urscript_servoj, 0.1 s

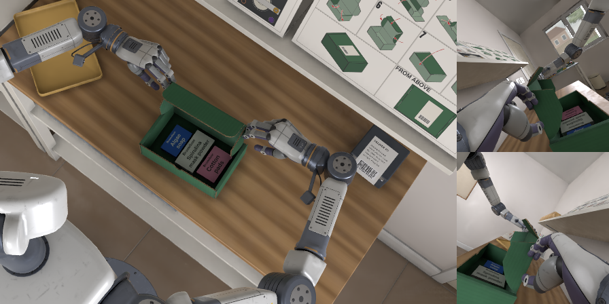R joints 52 35 -48 60 138 -82 -84, 578 -138 1026, -14 70 -70, 2 71 71, 36, tips 15 21 125, 24 71 125, 6 72 126, -10 40 66, -21 39 59. L joints 44 45 -49 80 141 -62 -81, 554 128 1026, -1 -71 -70, -14 70 -70, 35, tips 15 -22 124, 23 -71 125, 6 -72 125, -10 -40 66, -21 -39 59. Torso joints 776. Base. Camera 64 -320 2385, 31 15 -94, 60 -80 7
servoj([0.9045, 0.6101, -0.8436, 1.0413, 2.4078, -1.4310, -1.4710]) # right
rq_move(160) # right
set_thumb([0.015, 0.021, 0.125]) # right
set_index([0.024, 0.071, 0.125]) # right
set_middle([0.006, 0.072, 0.126]) # right
set_ring([-0.010, 0.040, 0.066]) # right
set_little([-0.021, 0.039, 0.059]) # right
servoj([0.7727, 0.7826, -0.8600, 1.3932, 2.4527, -1.0767, -1.4069]) # left
rq_move(162) # left
set_thumb([0.015, -0.022, 0.124]) # left
set_index([0.023, -0.071, 0.125]) # left
set_middle([0.006, -0.072, 0.125]) # left
set_ring([-0.010, -0.040, 0.066]) # left
set_little([-0.021, -0.039, 0.059]) # left
set_torso([0.776])
set_base([0.000, 0.000, 0.0000])

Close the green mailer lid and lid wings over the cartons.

servoj([0.8342, 0.6790, -0.8453, 1.1847, 2.4228, -1.3602, -1.5623]) # right
rq_move(144) # right
set_thumb([0.015, 0.020, 0.125]) # right
set_index([0.024, 0.082, 0.126]) # right
set_middle([0.006, 0.073, 0.126]) # right
servoj([0.6946, 0.8252, -0.8326, 1.5063, 2.4368, -1.0166, -1.5036]) # left
rq_move(146) # left
set_thumb([0.015, -0.021, 0.124]) # left
set_index([0.024, -0.081, 0.126]) # left
set_middle([0.006, -0.074, 0.126]) # left
set_ring([-0.010, -0.040, 0.067]) # left
set_base([0.000, 0.000, 0.0005])
